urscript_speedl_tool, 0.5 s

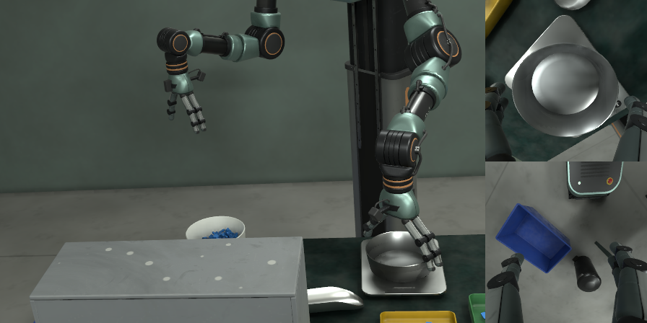R -244 754 2033, 0 100 0, 61 0 -80, 126, tips 0 -75 146, 12 74 147, -12 74 147. L 240 847 1383, 0 100 0, -61 0 80, 126, tips 0 93 134, 12 -91 135, -12 -91 135. Camera 1659, -4 40 91, 99 11 0

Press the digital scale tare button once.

speedl(in_tool([0.001, 0.000, 0.000, 0.00, 0.00, 0.00]), a=5) # right
rq_move(0) # right
set_thumb([0.000, 0.000, 0.000]) # right
set_index([0.000, 0.000, 0.000]) # right
set_middle([0.000, 0.000, 0.000]) # right
speedl(in_tool([-0.063, 0.020, -0.007, 0.45, 0.00, 0.00]), a=5) # left
rq_move(0) # left
set_thumb([0.000, 0.012, -0.009]) # left
set_index([0.000, -0.013, -0.007]) # left
set_middle([0.000, -0.013, -0.007]) # left
